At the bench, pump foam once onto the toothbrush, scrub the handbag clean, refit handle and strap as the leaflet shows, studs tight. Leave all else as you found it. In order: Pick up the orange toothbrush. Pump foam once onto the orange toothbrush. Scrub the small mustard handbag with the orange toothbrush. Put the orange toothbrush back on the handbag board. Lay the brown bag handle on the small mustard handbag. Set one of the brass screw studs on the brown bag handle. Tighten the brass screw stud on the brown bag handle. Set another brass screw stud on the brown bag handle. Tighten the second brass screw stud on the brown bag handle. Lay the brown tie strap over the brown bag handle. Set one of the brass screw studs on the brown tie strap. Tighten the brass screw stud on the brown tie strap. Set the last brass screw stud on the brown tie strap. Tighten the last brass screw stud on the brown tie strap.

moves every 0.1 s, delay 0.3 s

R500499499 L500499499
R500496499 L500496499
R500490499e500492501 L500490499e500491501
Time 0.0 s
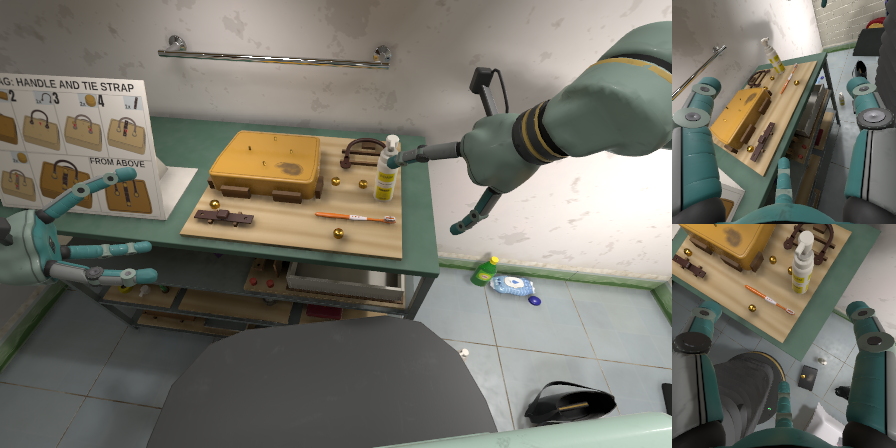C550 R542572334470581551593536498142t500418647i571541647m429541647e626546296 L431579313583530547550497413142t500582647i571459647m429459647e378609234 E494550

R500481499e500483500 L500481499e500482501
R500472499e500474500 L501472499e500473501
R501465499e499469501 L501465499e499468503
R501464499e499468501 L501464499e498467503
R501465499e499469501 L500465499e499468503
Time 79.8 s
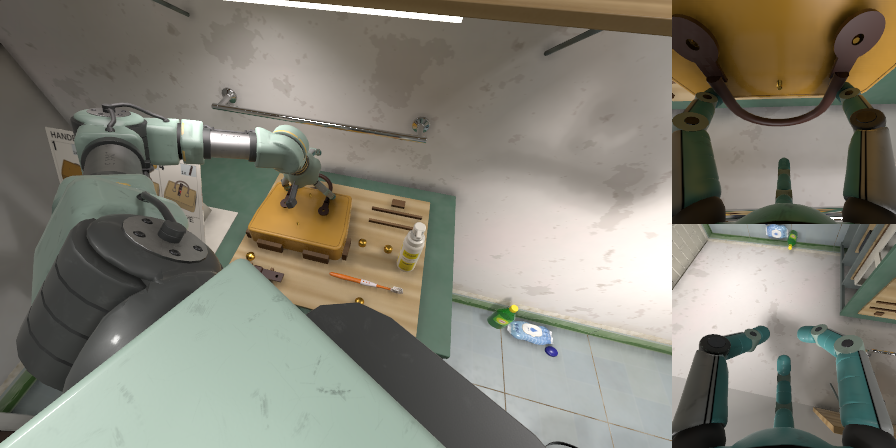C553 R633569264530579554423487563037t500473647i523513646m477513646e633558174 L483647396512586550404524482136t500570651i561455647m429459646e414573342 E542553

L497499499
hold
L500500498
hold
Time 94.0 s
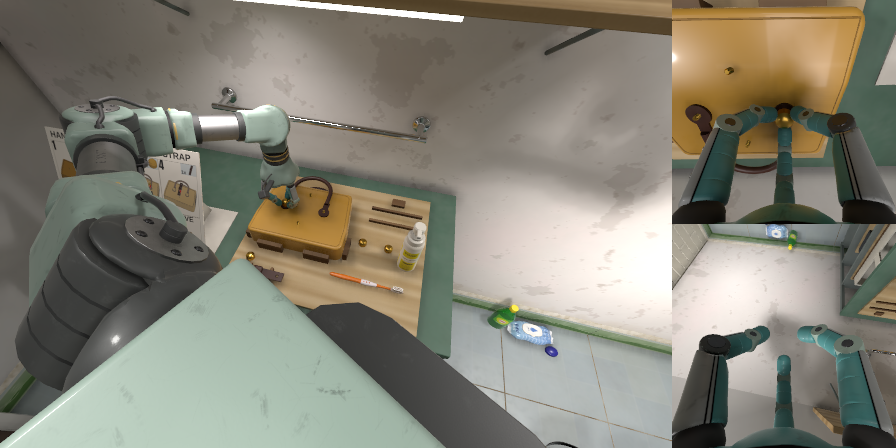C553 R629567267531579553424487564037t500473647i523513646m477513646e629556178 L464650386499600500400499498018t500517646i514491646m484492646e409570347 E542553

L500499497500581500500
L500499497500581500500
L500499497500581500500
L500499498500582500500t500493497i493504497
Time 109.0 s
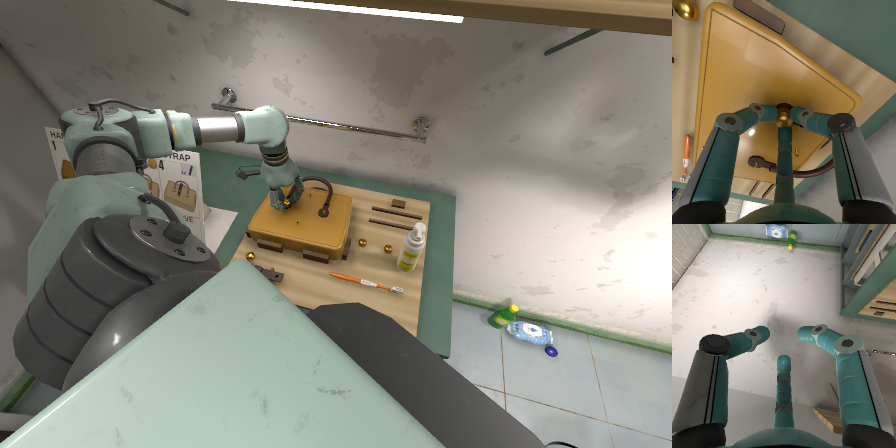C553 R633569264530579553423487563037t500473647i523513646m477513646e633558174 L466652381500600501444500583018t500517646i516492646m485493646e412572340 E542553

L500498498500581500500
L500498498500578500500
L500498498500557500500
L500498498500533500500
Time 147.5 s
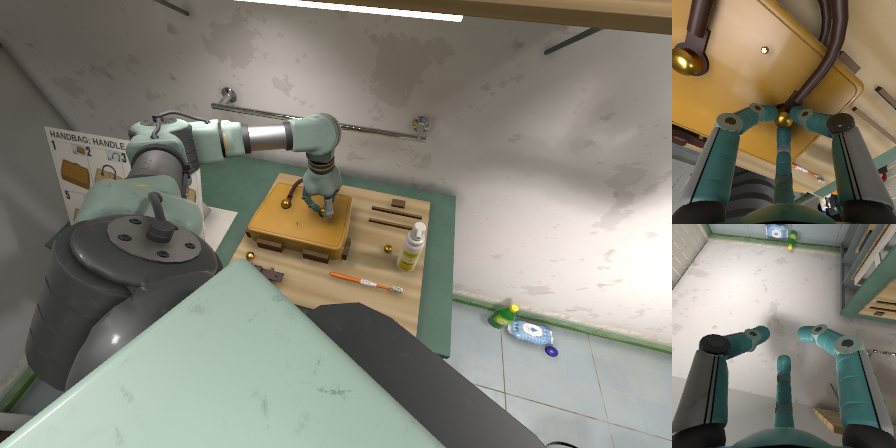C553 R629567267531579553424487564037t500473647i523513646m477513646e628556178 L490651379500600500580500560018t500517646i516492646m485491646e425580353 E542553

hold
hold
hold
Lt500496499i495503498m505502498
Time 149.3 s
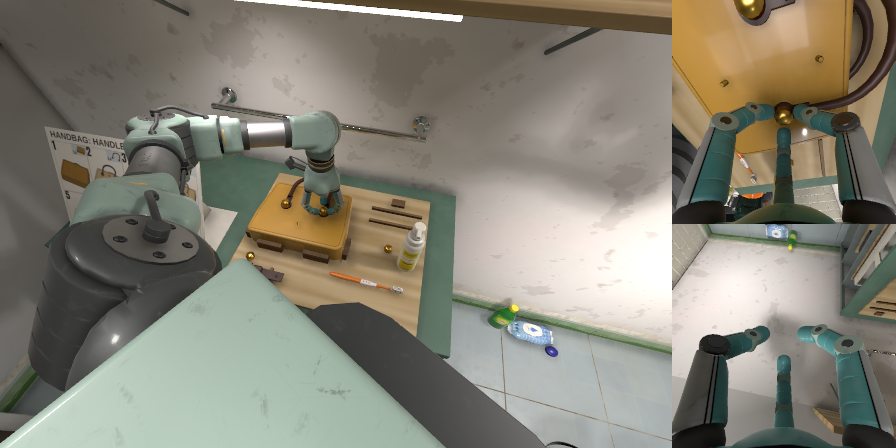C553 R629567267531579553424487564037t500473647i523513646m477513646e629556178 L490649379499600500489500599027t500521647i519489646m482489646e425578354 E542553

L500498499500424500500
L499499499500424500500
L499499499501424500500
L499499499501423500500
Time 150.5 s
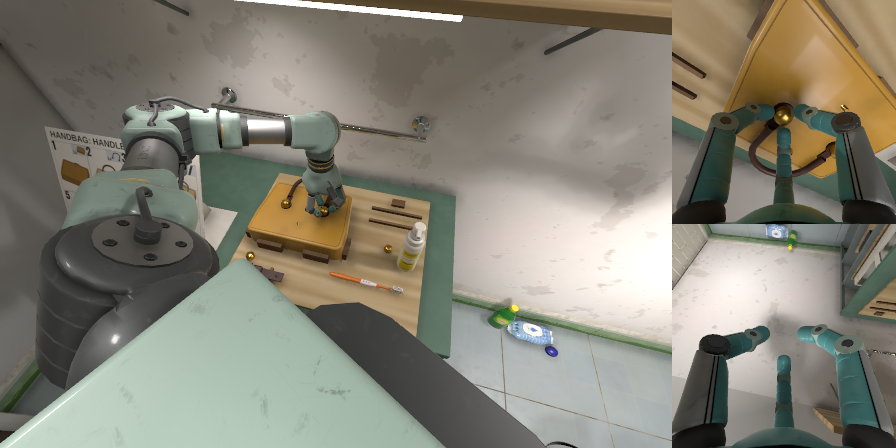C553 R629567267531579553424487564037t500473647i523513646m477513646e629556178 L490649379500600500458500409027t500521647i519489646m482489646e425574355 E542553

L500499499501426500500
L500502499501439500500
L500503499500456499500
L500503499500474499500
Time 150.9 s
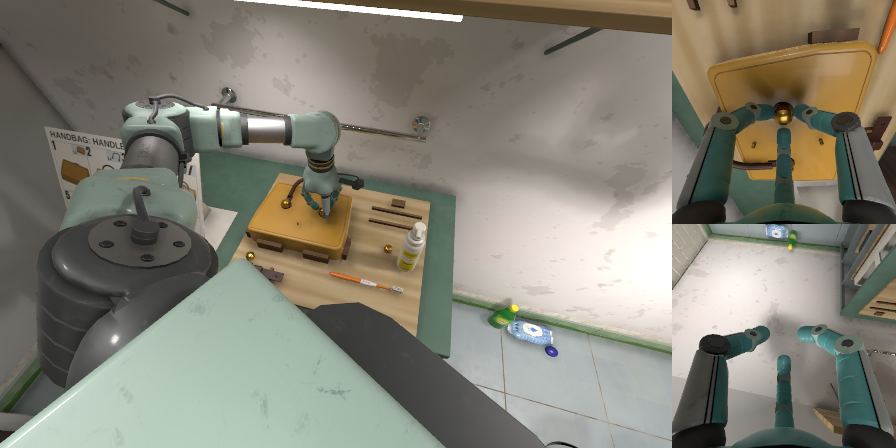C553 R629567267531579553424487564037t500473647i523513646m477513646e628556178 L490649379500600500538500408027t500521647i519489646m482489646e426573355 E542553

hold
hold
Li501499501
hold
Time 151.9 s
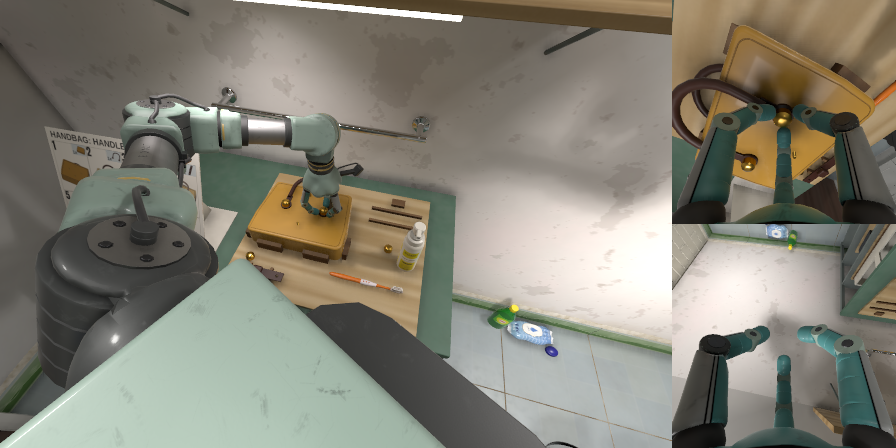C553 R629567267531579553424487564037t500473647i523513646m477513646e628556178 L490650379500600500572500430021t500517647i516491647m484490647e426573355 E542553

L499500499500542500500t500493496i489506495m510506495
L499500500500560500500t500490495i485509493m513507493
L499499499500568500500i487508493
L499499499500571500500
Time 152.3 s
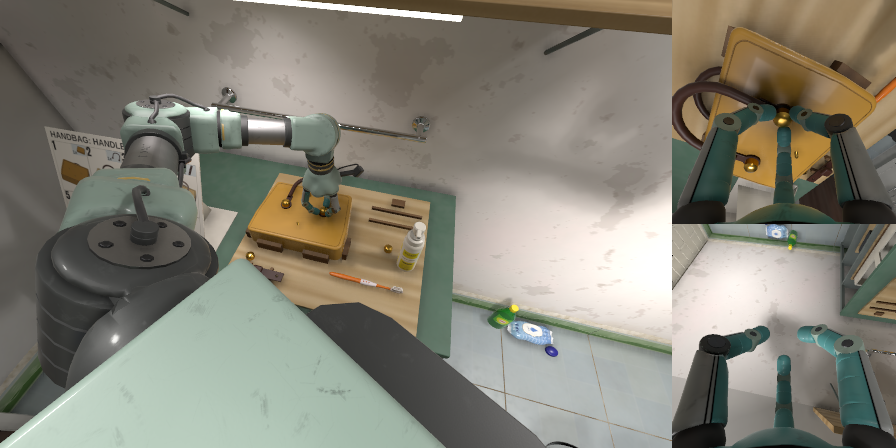C553 R629567267531579553424487564037t500473647i523513646m477513646e628556178 L490650379500600500565500424019t500516647i516491647m484491647e425573355 E542553

L499499499500571500500m513505494
L499499499500571500500
L499499499500571500500
L499499499500572500500
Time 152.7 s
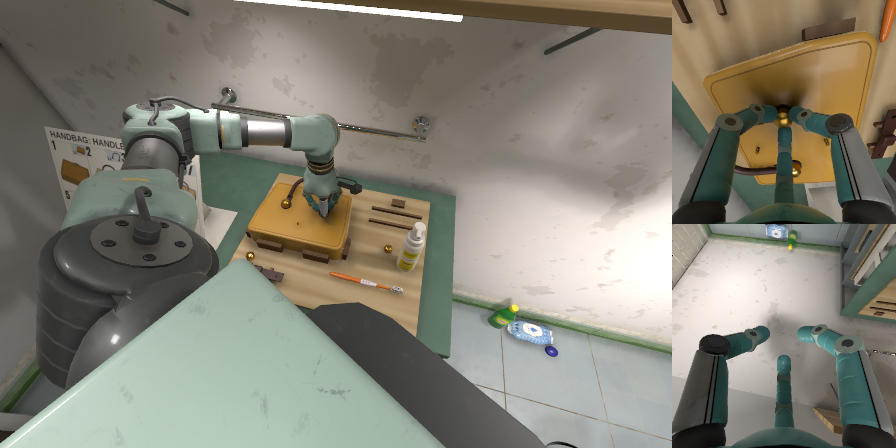C553 R629567267531579553424487564037t500473647i523513646m477513646e628556178 L490651379500600500488500401017t500515646i515491646m484492646e425574355 E542553

L499499499500572500500
L500499499500572500500
L500499499500571500500m514504494
L500499499501571500500
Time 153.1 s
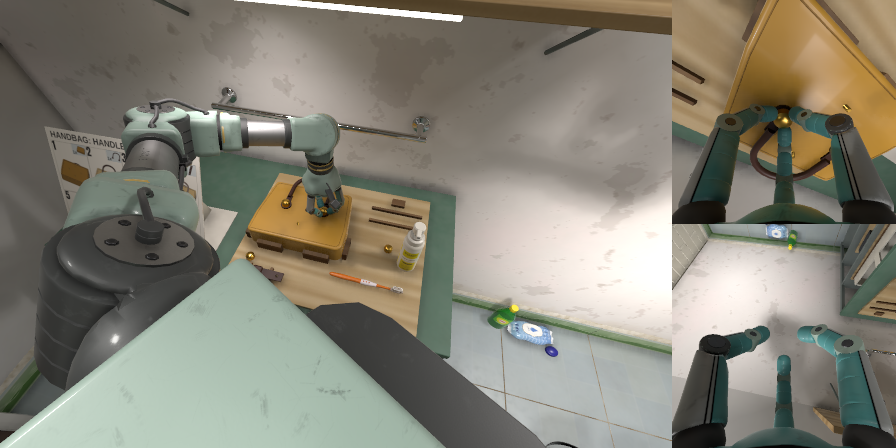C553 R629567267531579553424487564037t500473647i523513646m477513646e629556178 L490651379500600499422500437017t500515646i515491646m484492646e425575355 E542553

L500499499500571500500
L500499499500572500500
L500499499500568500500
L500498499500550500500
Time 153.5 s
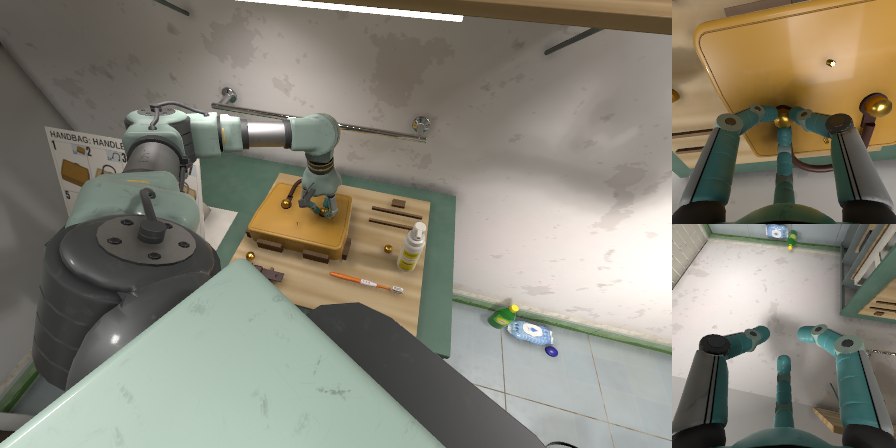C553 R629567267531579553424487564037t500473647i523513646m477513646e629556178 L490651379500600500400500509017t500515646i515492646m484491647e425576354 E542553

L500498499500529500500
hold
L500499498
hold
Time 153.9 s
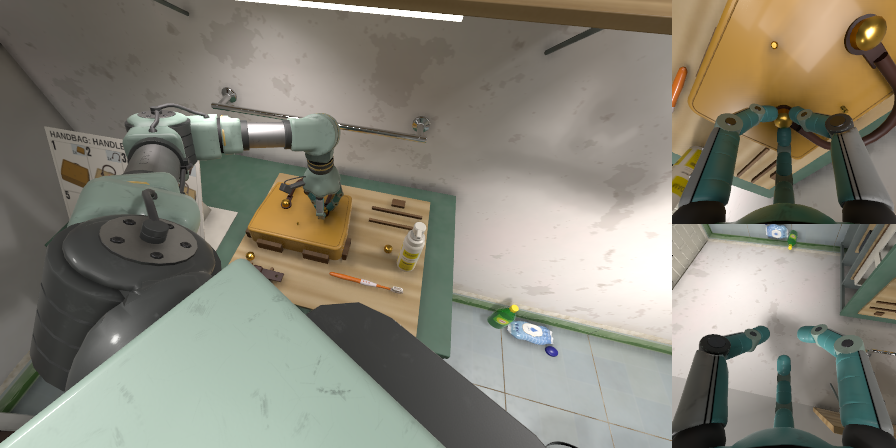C553 R629567267531579553424487564037t500473647i523513646m477513646e629556178 L490651379500600500422500563017t500516646i515492646m484491647e425577354 E542553

hold
L500499498500517500500t500488494i486509492m517506491
L500499499500535500500i485509492m518507491
L500499499500550500500m518507490
L500498499500556500500
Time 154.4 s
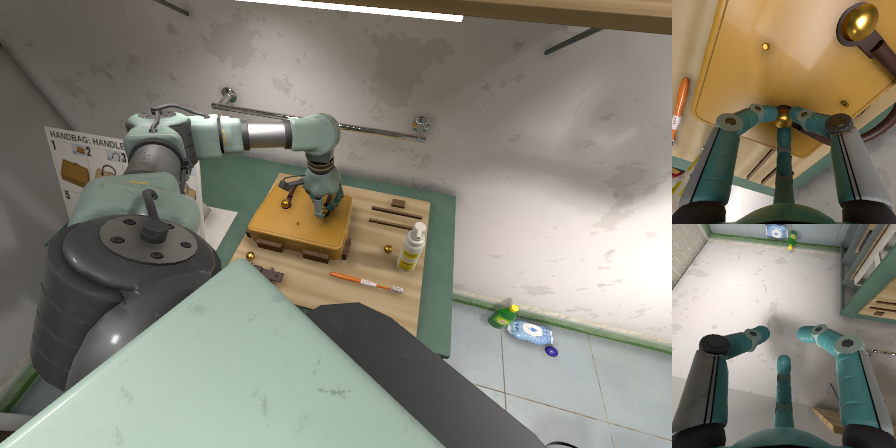C553 R629567267531579553424487564037t500473647i523513646m477513646e629556178 L490651379500600500426500567017t500516647i515492646m484491647e425577354 E542553

L500498498500556500500
L500498498500554500500
L500499498500548499500
L500499498500544499500
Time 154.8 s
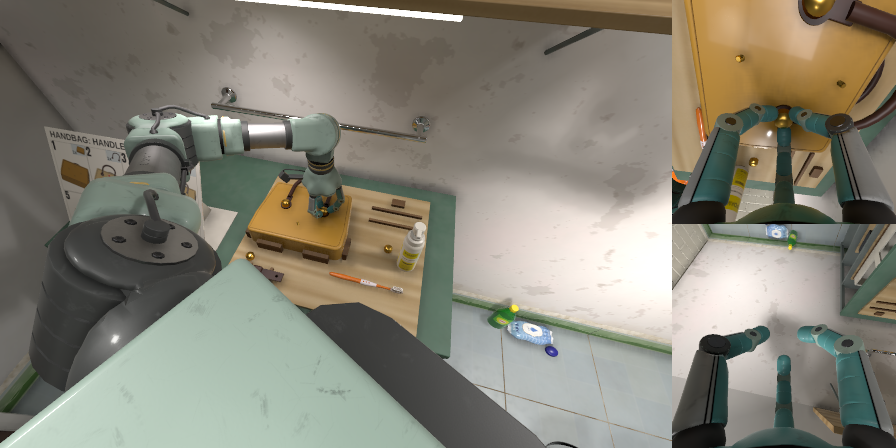C553 R629567267531579553424487564037t500473647i523513646m477513646e628556177 L490651379499600500467500594017t500515646i515492646m485491646e425578354 E542553

L500498498500539500500
L500498498500535500500
L500498498500532500500t500487494m519504491
L500498498500530500500
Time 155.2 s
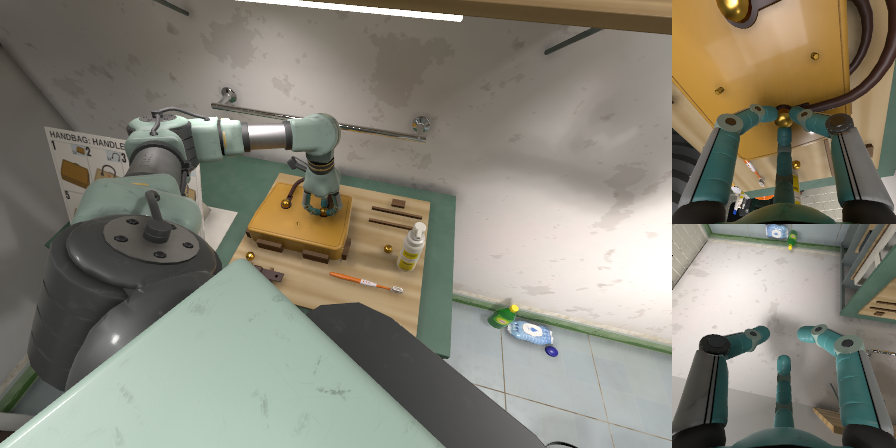C553 R629567267531579553424487564037t500473647i523513646m477513646e628556177 L490651379500600500514500599017t500516646i514491646m485492646e425579353 E542553

L500498498500529500500i488512492m520502491
L500498498500527500500
L500499499500522500500i489514492
L499499499500515500500i489515492m521500491
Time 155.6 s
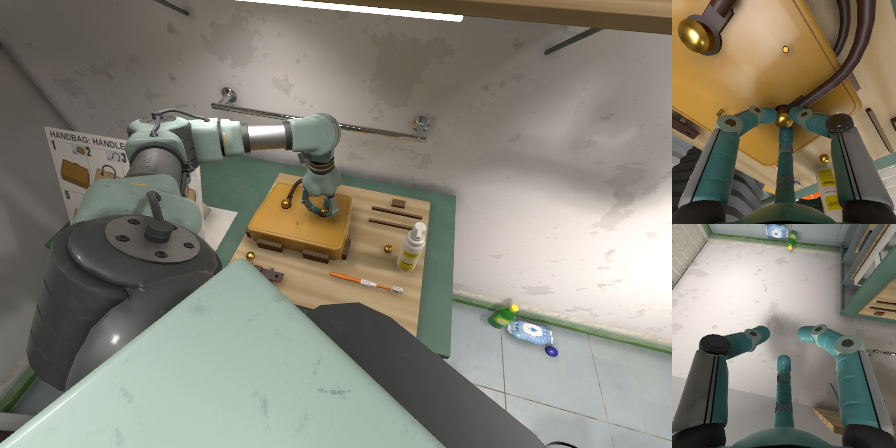C553 R629567267531579553424487564037t500473647i523513646m477513646e628556177 L490651379500600500552500586017t500515646i513489646m484494646e425579353 E542553

L499499499500511500500
L498498499500508500500i489518491m520498491
L498499499500508500500
L498499499500508500500
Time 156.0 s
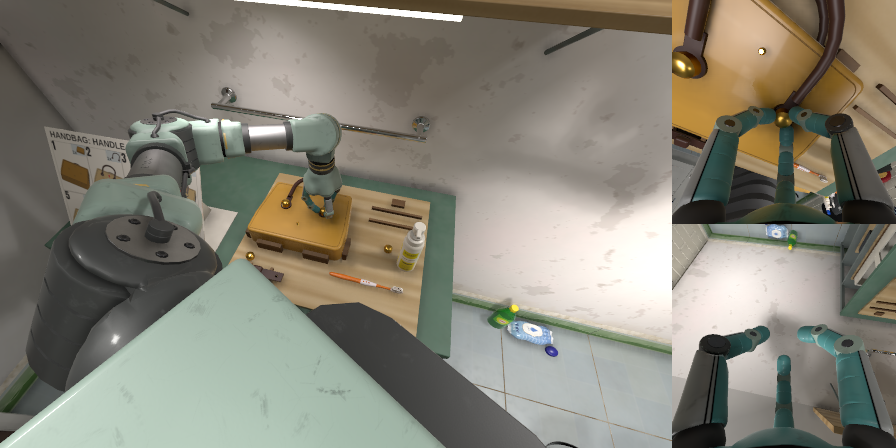C553 R629567267531579553424487564037t500473647i523513646m477513646e628556177 L490651379500600500570500572017t500515646i513488646m485495646e426580353 E542553

L498499500501508500500t499487493i488519490
L499500500501507500500
L498500500500507500500
L498501500500507500500t500489495i488514492m515499494
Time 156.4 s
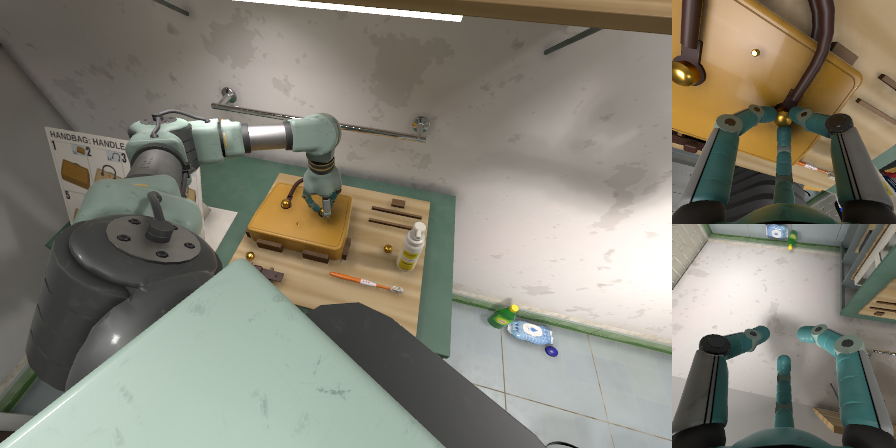C553 R629567267531579553424487564037t500473647i523513646m477513646e628556178 L490650379500600500575500566017t500516647i515490646m486492645e425580353 E542553

L498502499500507500500t500495498i494502498m505503498
L499502499500506500500t500496499i495500499m501504500
Lt500497498i496499499m499506500
hold
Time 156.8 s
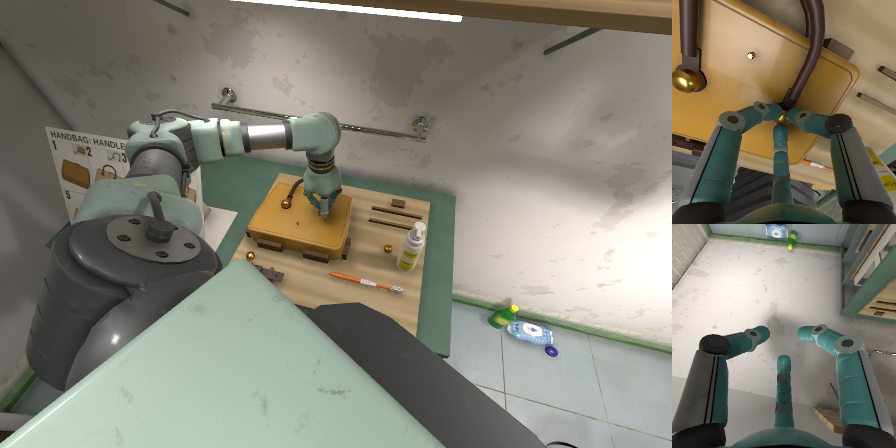C553 R629567267531579553424487564037t500473647i523513646m477513646e628556178 L490650379500600500580500561013t500513645i515498645m491488644e425579354 E542553

L499503499500501500500t500496498i496499499m500506499
hold
Li496499499m500506499
Li496499499m500507499
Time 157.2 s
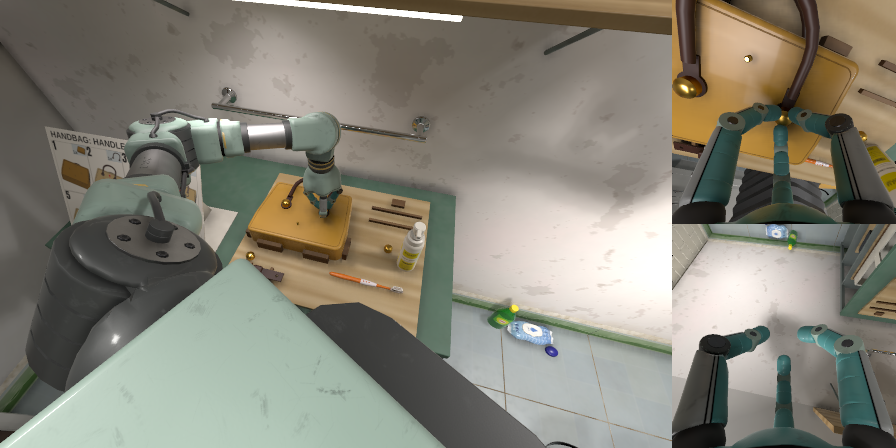C553 R629567267531579553424487564037t500473647i523513646m477513646e629556178 L490650379500600500583500556014t500515646i514496645m489489645e425579353 E542553

L499501499t500498499i498499500m500503500
L499500499t500500499i500501500m501500500
L499497499500496500500t500502500i502499500m499499500
L500494499500490500500t500503500i503498500m497498500
L500493499500479500500t500504500i504497500m496498500
L500494499500465500500m496498500
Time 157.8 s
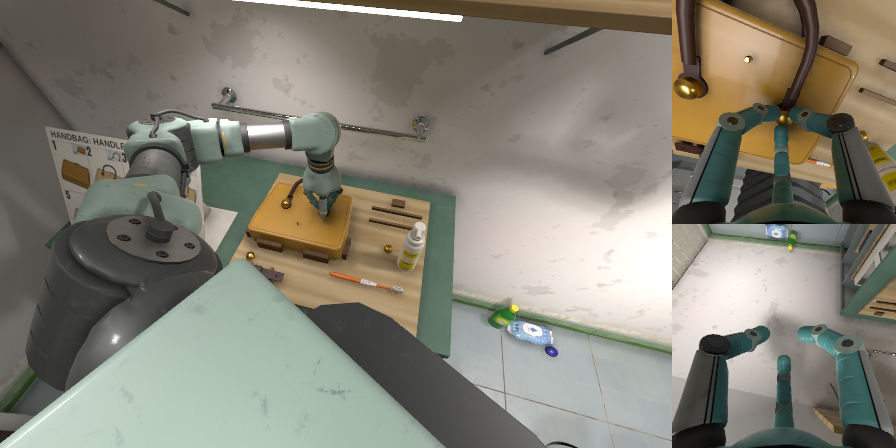C553 R629567267531579553424487564037t500473647i523513646m477513646e629556178 L490650379500600500583500556015t500516646i514496645m489489645e425579353 E542553

L499496499500452500500t500504501i503497501m496500501
L499498499500443500500i502496501m496501501
L500499499500440500500m497501502
L500500499500440500500t500502500i501497501m497501501
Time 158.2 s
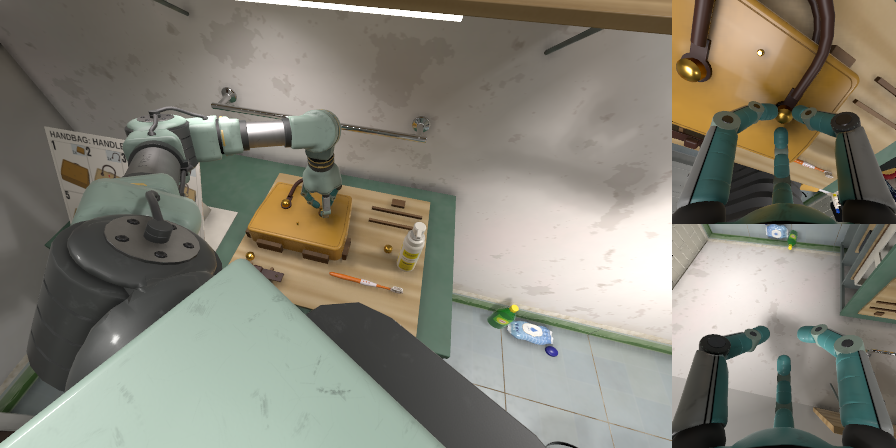C553 R629567267531579553424487564037t500473647i523513646m477513646e628556178 L490648379500600500562500579024t500520646i518493645m484487645e425578353 E542553

L500500499500446500500t500501500
L500499499500455500500
L499499499500468500500
L499499499
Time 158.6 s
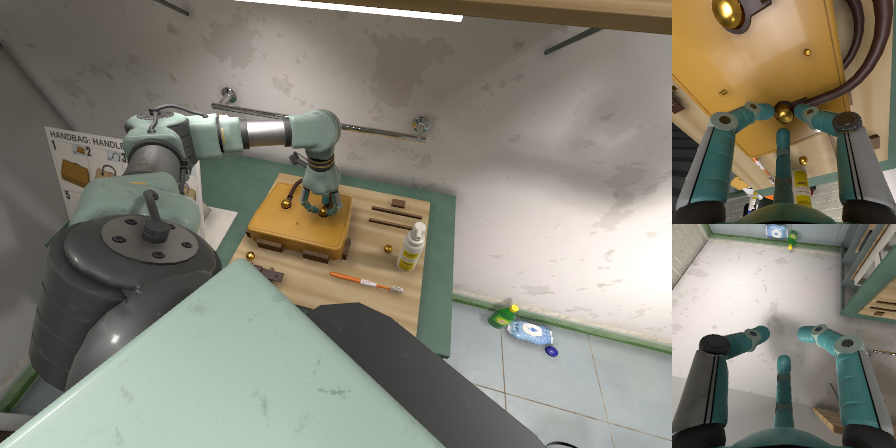C553 R629567267531579553424487564037t500473647i523513646m477513646e629556178 L490649379500600500503500600029t500523646i519489646m481489646e425577354 E542553

L499499499500492500500
hold
hold
hold
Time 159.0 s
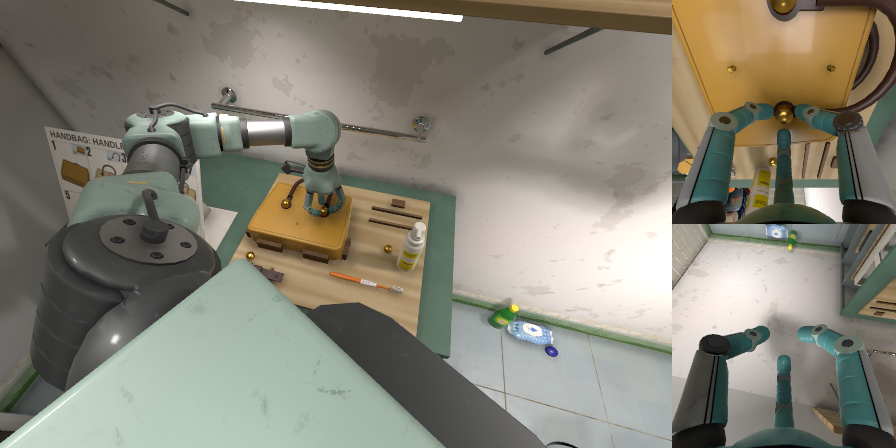C553 R629567267531579553424487564037t500473647i523513646m477513646e628556178 L490649379500600500475500597029t500523646i519489647m480489646e425577354 E542553

L499500500
L499501500501500499500
L499503500
L499504499
L500503499
L500503499
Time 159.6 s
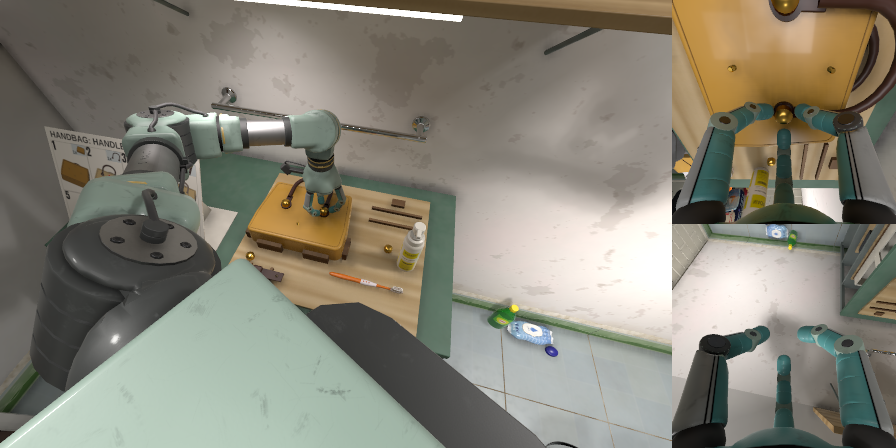C553 R629567267531579553424487564037t500473647i523513646m477513646e628556178 L490649379500600500474500597029t500523646i519489647m480489646e425577354 E542553

hold
hold
hold
hold
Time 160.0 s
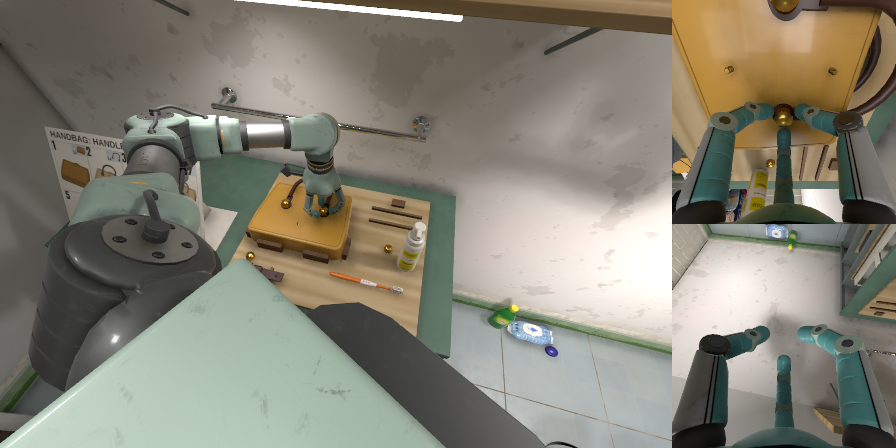C553 R629567267531579553424487564037t500473647i523513646m477513646e629556178 L490650379500600500474500597029t500523646i519489647m480489646e425578354 E542553

Lt500495500i496502500m504502500
hold
Lt500495500i496503500m504502500
Lt500495500i495503500m504502500
Lt500495500i499500500m500501500
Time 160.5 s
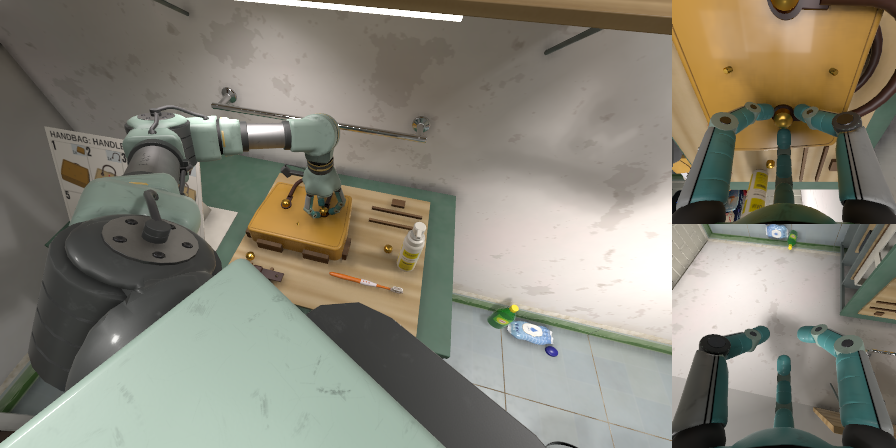C553 R629567267531579553424487564037t500473647i523513646m477513646e629556178 L490651379500600500474500597024t500519647i517490647m483490646e425578354 E542553

Lt500498499i497502498m503502499
Lt500494496i490506494m509505495
Lt500490494i484509491m515509491
Lt500488494i483510491m517509491
hold
Li484509491
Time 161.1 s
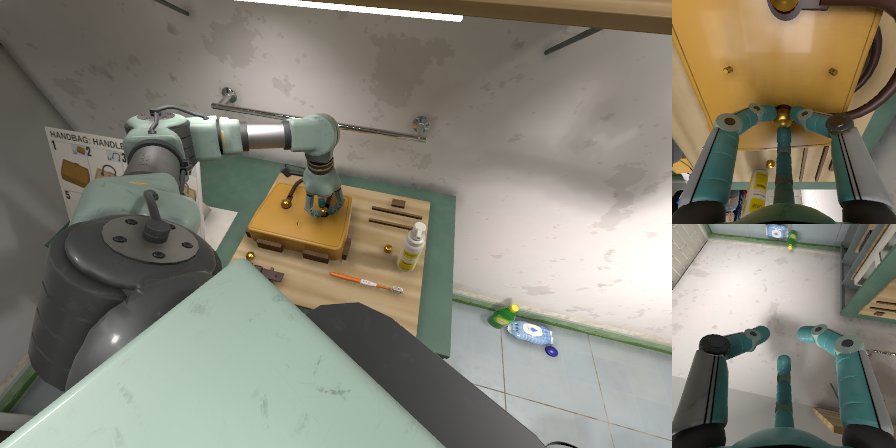C553 R629567267531579553424487564037t500473647i523513646m477513646e629556178 L490651379500600500474500597019t500516646i516491647m484491647e425578354 E542553

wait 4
L500497500
hold
hold
hold
L500497499500509500500
L500497499500518500500
L500497499500525500500
L500498499500528500500
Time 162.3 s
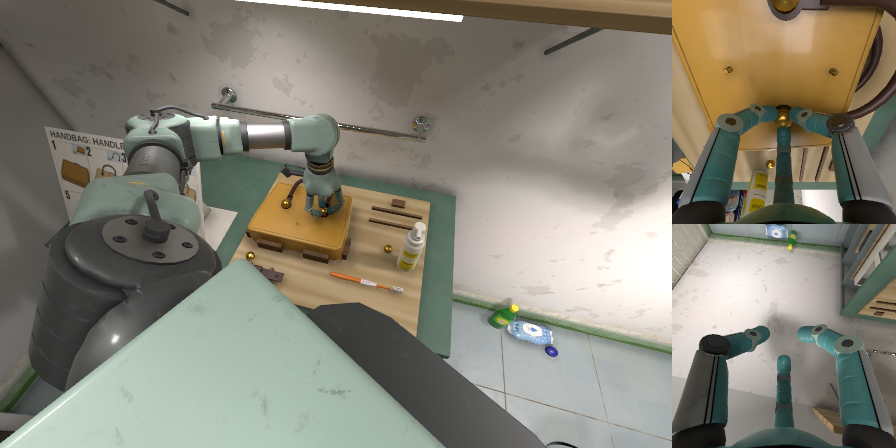C553 R629567267531579553424487564037t500473647i523513646m477513646e629556178 L490651379500600500475500597017t500515646i515492646m485491646e425578354 E542553

L500498499500529500500t500491496i487509493m515506493
L500498499500529500500t500492497i490510494m514503494
L500498499500529500500t500491496i489512493m517503493
L500498499500529500500t500490495i488514491m519502491
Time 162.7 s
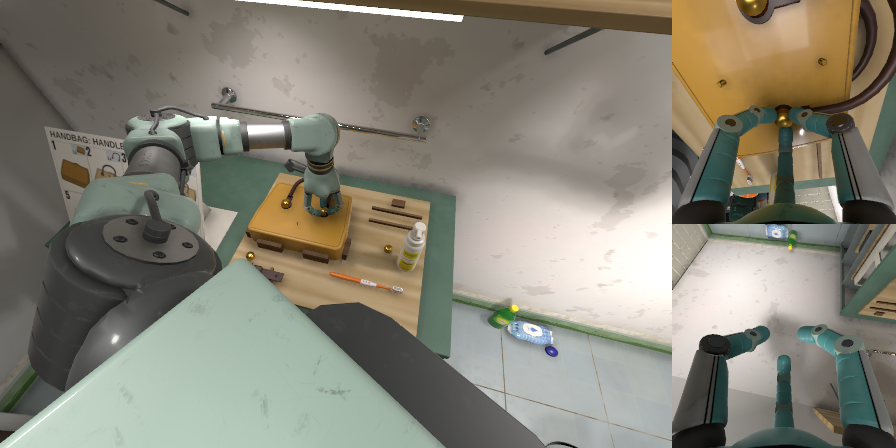C553 R629567267531579553424487564037t500473647i523513646m477513646e629556178 L490651379500600500503500600017t500515646i513489646m483494646e425578353 E542553

L500498499500529500500t500489495i487515491m520502491
L499499499500527500500i488516491m520501491
L499499499500520500500i488518490m520500491
Lt500494497i491517492m514497495
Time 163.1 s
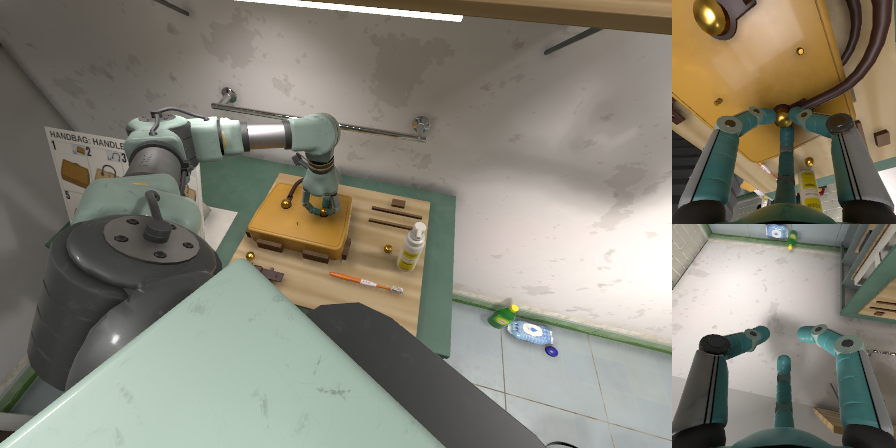C553 R629567267531579553424487564037t500473647i523513646m477513646e628556178 L490651379500600500531500595017t500515646i513488646m484495646e425578353 E542553

Lt500499499i497510497m505495499
Li497507498m504495500
hold
hold
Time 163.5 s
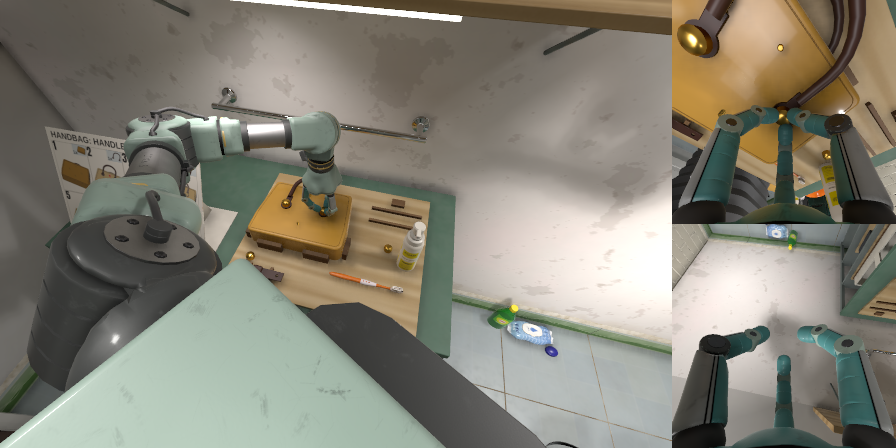C552 R629567267531579553424487564037t500473647i523513646m477513646e628556178 L490650379501600500550500587011t500513645i513492645m488495644e425579354 E542553

L499500500t500499500i499504499m502499500
L499496499t500500501i500501500m500501500
L499486499500498499500t500502500i501499500m499500500
L496476497500493499500t500503500i502499500m498499500
L489475490500475499500t500505500i504498500m496497500
L479482481500455500500t500513501i511494501m489493501
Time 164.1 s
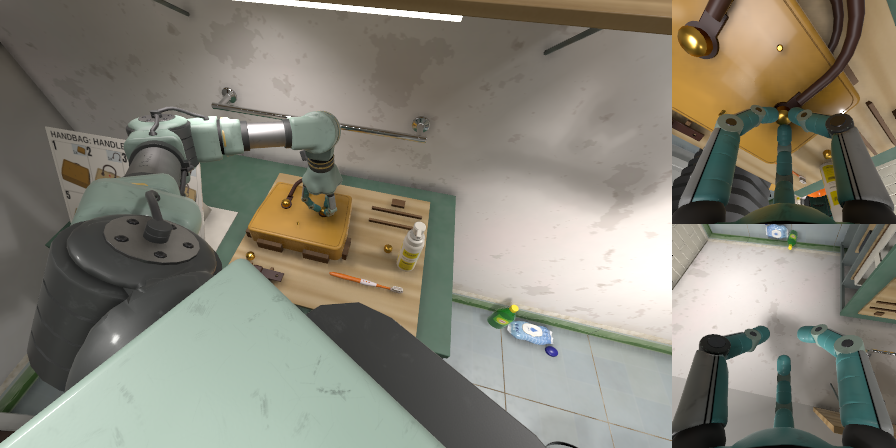C553 R629568267531579553424487564037t500473647i523513646m477513646e629556178 L490649379500600500550500586014t500515646i513492646m487494645e425578354 E542553

L472492474500438500500m490493501
L469499471499430500500t500509500i508496500m492494501
L468502471499427500500t500504500i504498500m496497501
L468504471499427500500
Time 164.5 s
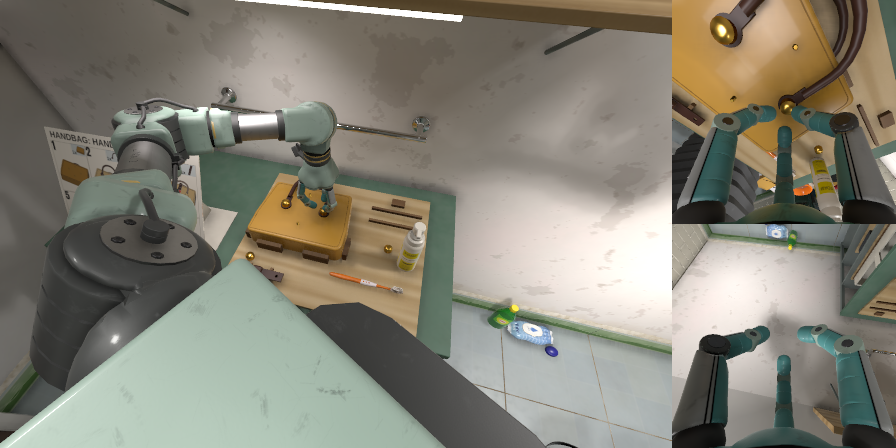C553 R629567267531579553424487564037t500473647i523513646m477513646e628556177 L488643377501600500532499595024t500521646i517490646m483491645e421574353 E542553

L468505471499426500500m498499500
L468505471499426500500
L468506471499426500500
L468507471499427500500
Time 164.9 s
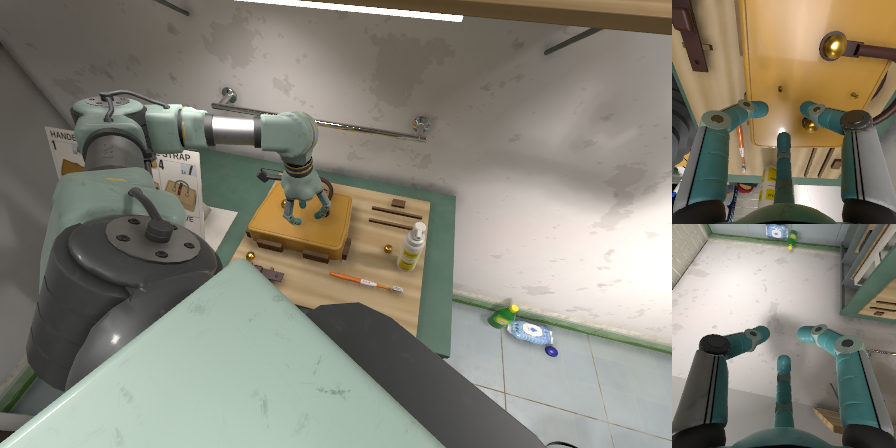C553 R629567267531579553424487564037t500473647i523513646m477513646e629556178 L477644367501600501448500586042t500530646i525485646m475486646e409567348 E542553

L468508471500427500500
L468509471500426500500
L468510471500426500500
L469511471499426500500
